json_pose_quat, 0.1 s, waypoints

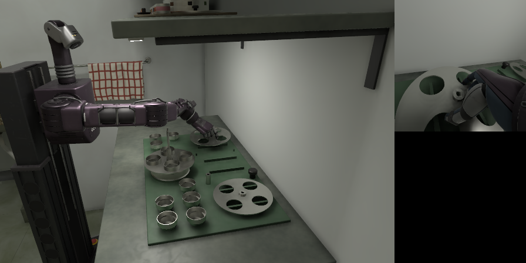R 591 152 898, 26 37 -89, 81 -59 0, 43, tips 12 1 105, 12 76 106, 6 37 54, -8 33 49, -18 33 44. Base. Camera 499 -1017 1424, 3 92 -39, 100 -4 -3
{"arm": {"position": [0.591, 0.152, 0.898], "rotation": [0.106, -0.867, -0.442, -0.206], "gripper": 0.043, "thumb": [0.012, 0.001, 0.105], "index": [0.012, 0.076, 0.106], "middle": [0.006, 0.037, 0.054], "ring": [-0.008, 0.033, 0.049], "little": [-0.018, 0.033, 0.044]}, "base": [0.000, 0.000, 0.000]}

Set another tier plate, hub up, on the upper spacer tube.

{"arm": {"position": [0.590, 0.132, 0.962], "rotation": [0.105, -0.866, -0.443, -0.207], "gripper": 0.028, "thumb": [0.013, 0.013, 0.105], "index": [0.013, 0.064, 0.106], "middle": [0.006, 0.038, 0.053], "ring": [-0.008, 0.034, 0.048], "little": [-0.018, 0.034, 0.043]}}
